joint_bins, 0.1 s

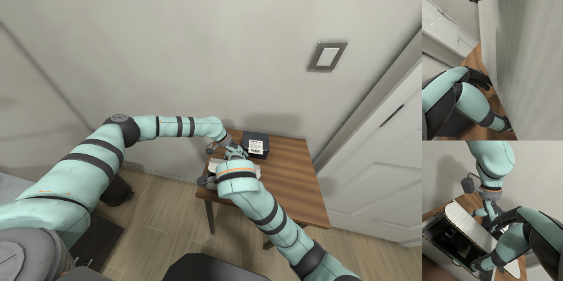R joints 44 -4 -43 119 49 -155 111, 418 45 947, 16 1 -99, 99 4 16, 68, tips 12 -1 105, 18 80 106, 3 80 105. L joints 82 43 -85 80 126 -48 -33, 537 51 838, 0 0 -100, -11 99 0, 68, tips 13 1 104, 18 -80 105, 3 -79 105. Torso joints 227. Base. Camera 153 26 1353, 67 23 -71, 28 -96 -4

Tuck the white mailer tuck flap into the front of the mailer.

128 127 129 128 128 127 128 217 128 128 128 128 128 128 128 128 128 128 128 128 128 128 128 128 216 128 128 128 128 128 128 128 128 128 128 128 128 128
